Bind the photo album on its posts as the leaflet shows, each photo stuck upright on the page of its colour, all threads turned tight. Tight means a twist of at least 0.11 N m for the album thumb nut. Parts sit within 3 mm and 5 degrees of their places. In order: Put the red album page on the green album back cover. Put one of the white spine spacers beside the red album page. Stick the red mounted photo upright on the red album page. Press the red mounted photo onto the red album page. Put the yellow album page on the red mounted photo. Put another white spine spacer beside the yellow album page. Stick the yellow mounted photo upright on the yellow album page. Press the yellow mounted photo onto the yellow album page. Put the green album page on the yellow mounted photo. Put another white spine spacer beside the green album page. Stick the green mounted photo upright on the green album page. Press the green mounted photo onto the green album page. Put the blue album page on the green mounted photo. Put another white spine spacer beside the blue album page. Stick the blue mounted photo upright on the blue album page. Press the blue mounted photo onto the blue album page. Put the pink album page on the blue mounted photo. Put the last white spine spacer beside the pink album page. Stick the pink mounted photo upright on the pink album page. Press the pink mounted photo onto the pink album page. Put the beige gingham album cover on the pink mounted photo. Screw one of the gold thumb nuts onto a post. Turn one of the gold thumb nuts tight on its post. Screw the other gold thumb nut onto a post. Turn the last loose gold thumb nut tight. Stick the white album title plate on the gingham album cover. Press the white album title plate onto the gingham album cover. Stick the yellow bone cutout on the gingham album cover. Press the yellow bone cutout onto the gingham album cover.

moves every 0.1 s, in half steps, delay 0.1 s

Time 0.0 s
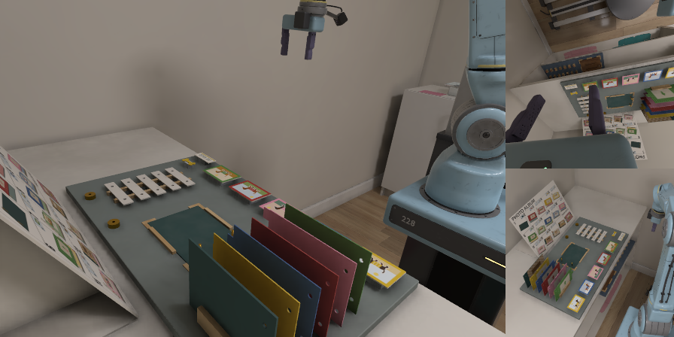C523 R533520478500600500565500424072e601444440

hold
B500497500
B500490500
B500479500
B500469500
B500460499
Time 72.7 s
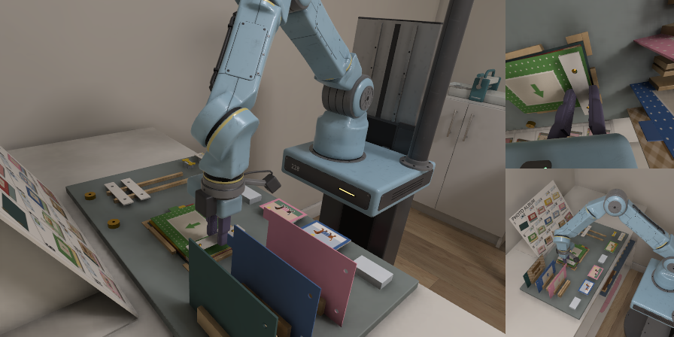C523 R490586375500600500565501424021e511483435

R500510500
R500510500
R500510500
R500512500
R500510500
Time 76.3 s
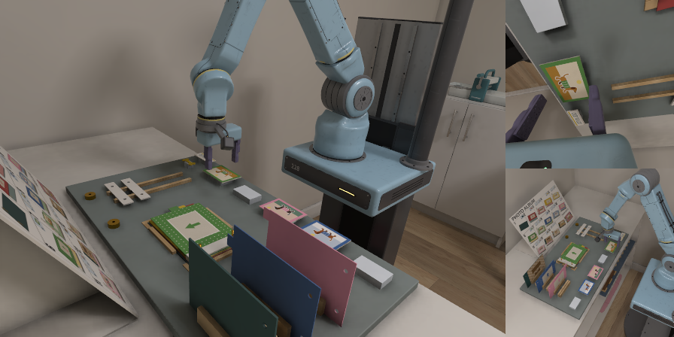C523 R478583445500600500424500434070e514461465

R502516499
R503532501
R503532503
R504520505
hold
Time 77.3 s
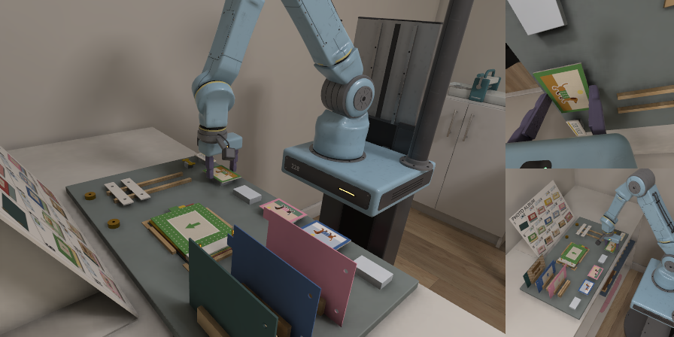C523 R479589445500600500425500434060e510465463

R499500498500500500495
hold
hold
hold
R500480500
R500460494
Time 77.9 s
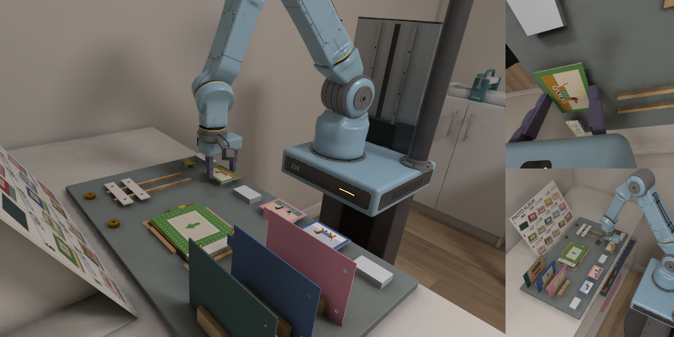C523 R479589445500600500425500434059e511464463

R496454467e527480504
R489462433
R483480403
R482496384
R479504377
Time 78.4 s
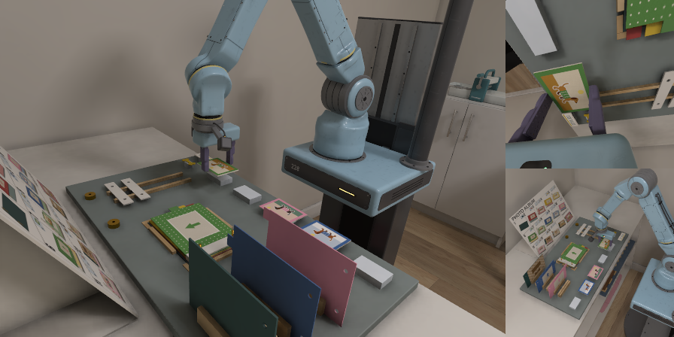C523 R476580429500600501424501434059e515464455

R479504377498502501500
R480506379
R481506383
R484512401500500500500
R488518425
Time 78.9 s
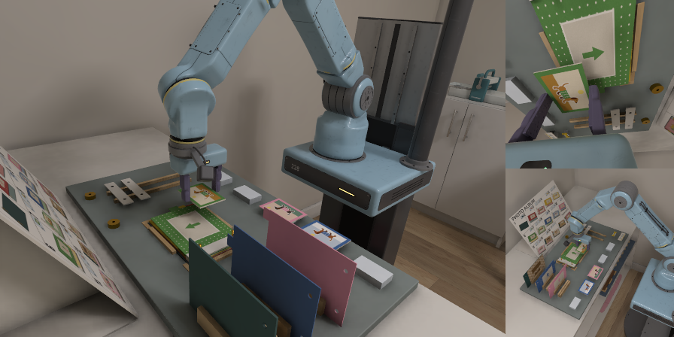C523 R471581396500600500424501435059e514477437

R492528458
R496532484
R499520498
R500506500
hold
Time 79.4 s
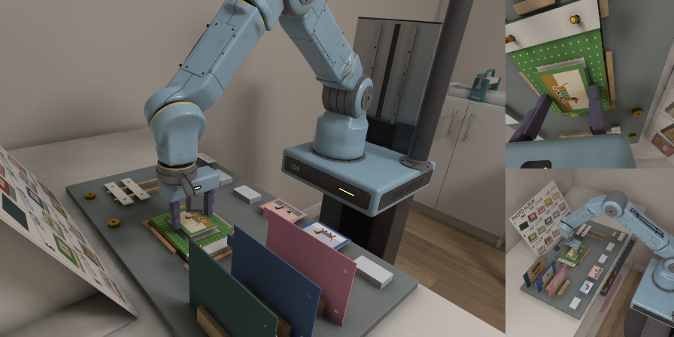C523 R469587388500600500424501435059e512483433

hold
R498508501
R498512501
R500512500
R500508500500500500510
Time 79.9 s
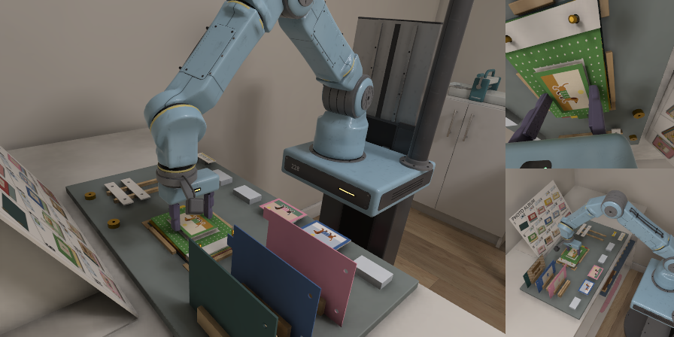C523 R469589388500600500424501435059e512484432

R500506500500500500509
hold
hold
R500498500
R497494499
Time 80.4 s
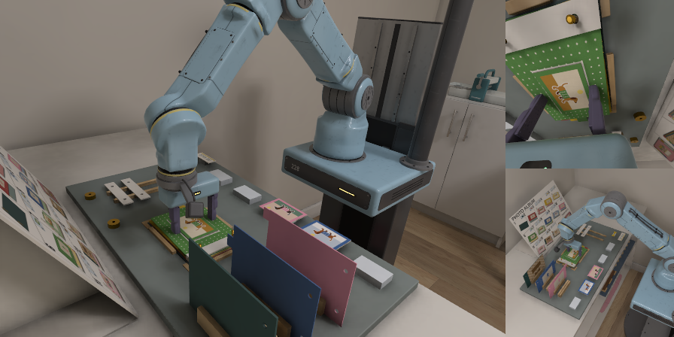C523 R469590388500600500424501435068e511485432

R500490500e497494508
R510490509
R523494519
R531498524
R529498525
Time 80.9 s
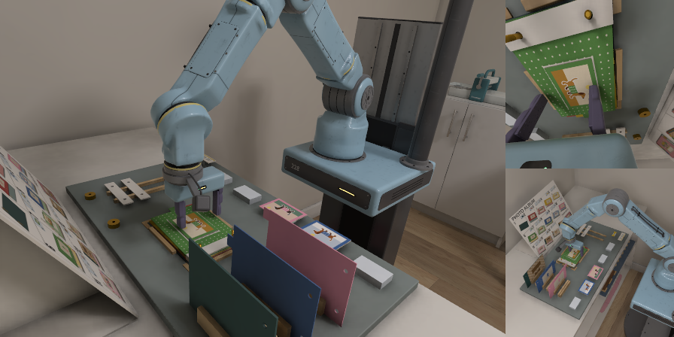C523 R473588391500600500424500435068e513480435

R520502518
R509508507
R503512501
R500510500
R500506500
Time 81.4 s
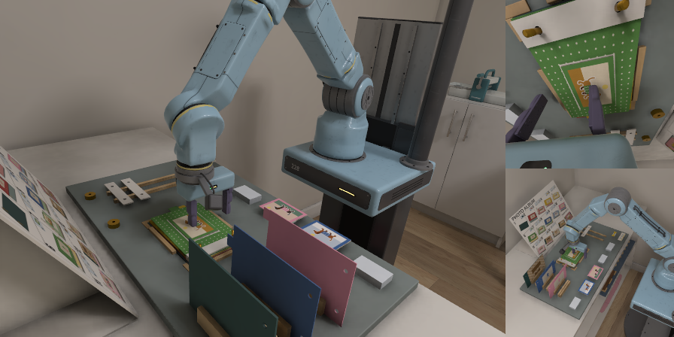C523 R476590393500600500424500435068e514479435

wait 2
R500496500
R500486500
R500466496497500497500
R504452488490500491460
R512460471475500480460
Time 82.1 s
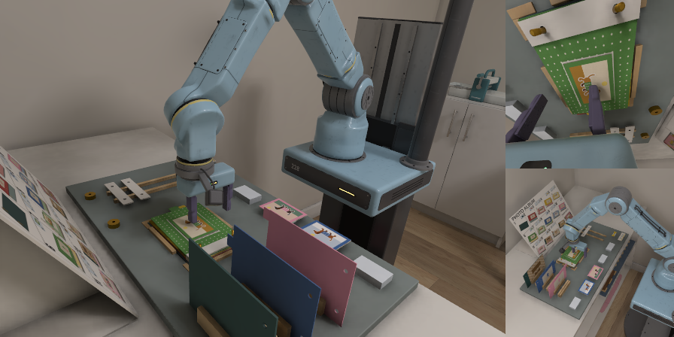C523 R476584392502600498424501435068e514476439

R521478455462500470460
R522486448457500463461
R524488447455498462500
R522490448454498460500
R521490449454500460500e414562560
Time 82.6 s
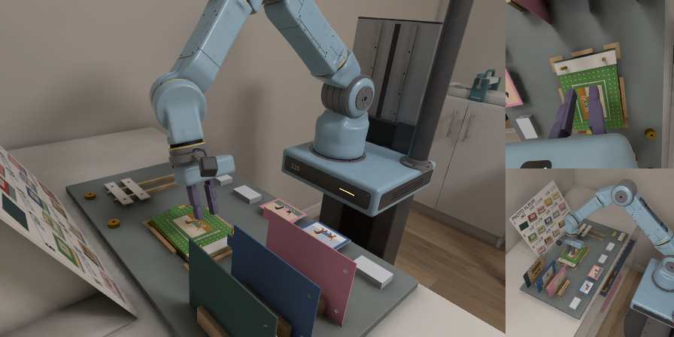C523 R482579380531588464424500435016e497482453

R522488448455500462500
R522486448453500463500
R521486451455500462500
R517486457458500465500
R513490467468500474500
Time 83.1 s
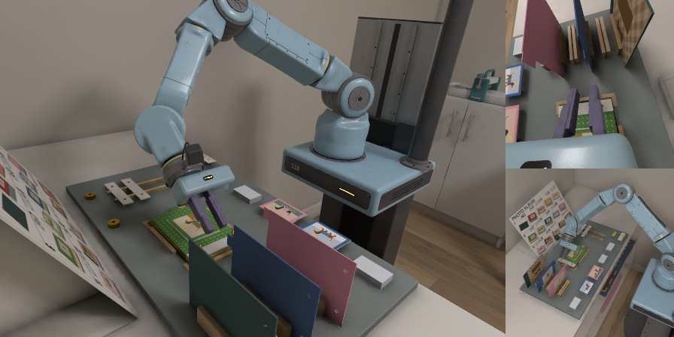C523 R488575367556551435424500435016e478503464

R508492477477500481500
R504496490487500490500
hold
hold
hold
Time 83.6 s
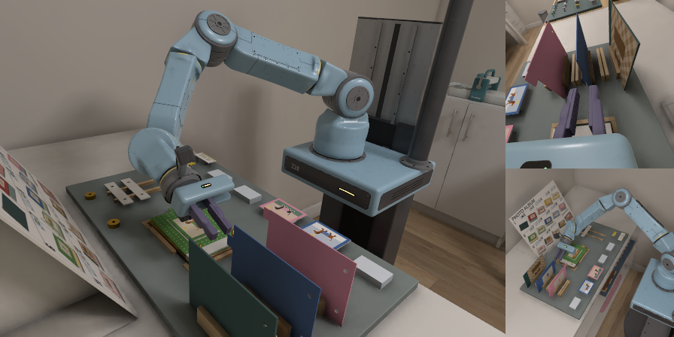C523 R489573363561534429424500435016e475511466

R513508484
R526514473
R532518466
R531516470
R529514476
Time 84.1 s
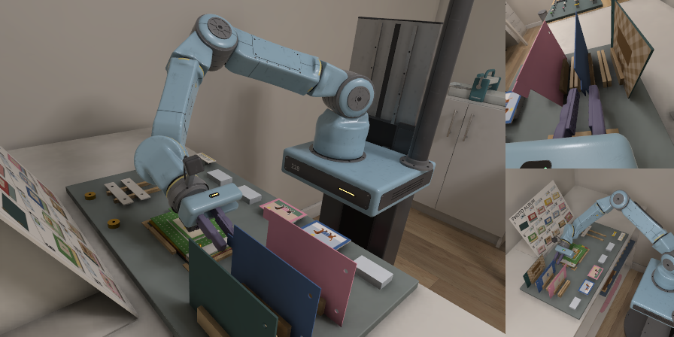C523 R494576357561534429424500435016e476514460

R523508487
R510504494
hold
hold
R501500502500500500484
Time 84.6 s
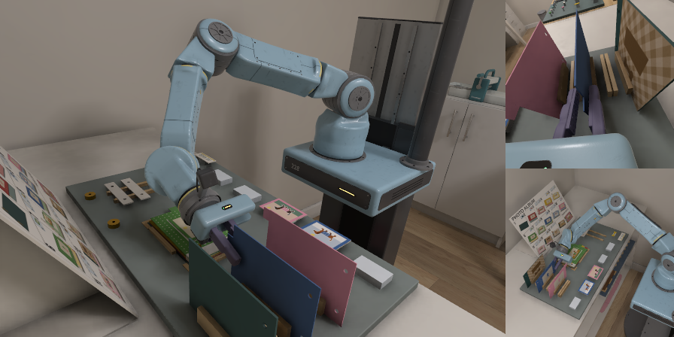C523 R498578354561534429424500435016e476515458

hold
hold
hold
hold
hold
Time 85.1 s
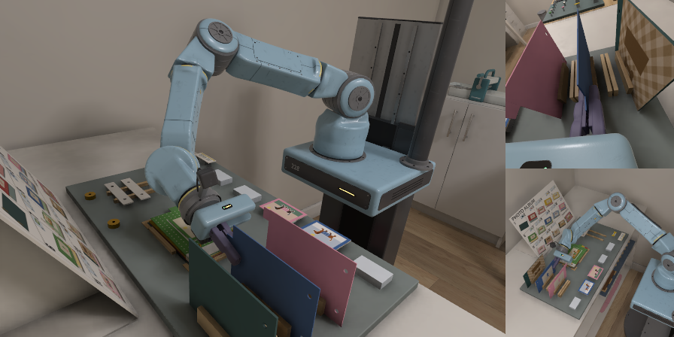C523 R498578354561534429424500435001e476515458

R495480504
R488460513
R474448532e500464532
R459452549e496466549
R439466569
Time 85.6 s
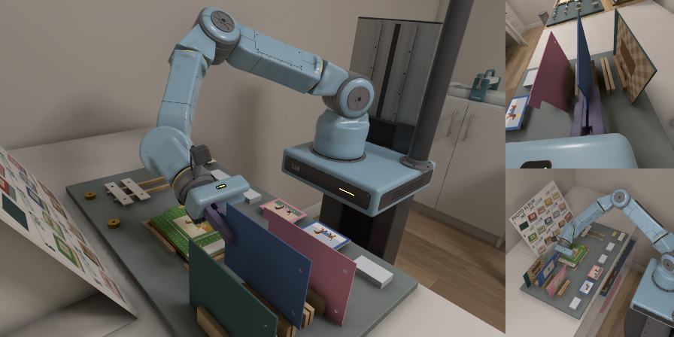C523 R493568361561534429424500435001e476507465

R426482585
R420494592501498497500
R424496590506500493500
R442500575521502477500
R460506557535502463500
